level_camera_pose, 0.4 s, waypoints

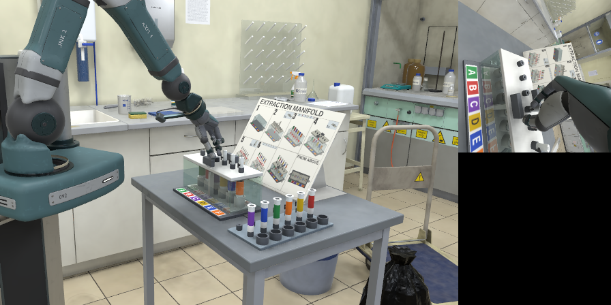R -29 311 1209, 34 93 -15, 41 0 91, 11, tips 15 28 124, 15 65 125, 6 43 74. Base. Camera 464, 1 25 97, 100 -3 0
R493578552534593485541500591011t500500500i500500500m500500500 B500500500

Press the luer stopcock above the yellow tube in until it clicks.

R492578551534593485541500591010t500499500i499500500
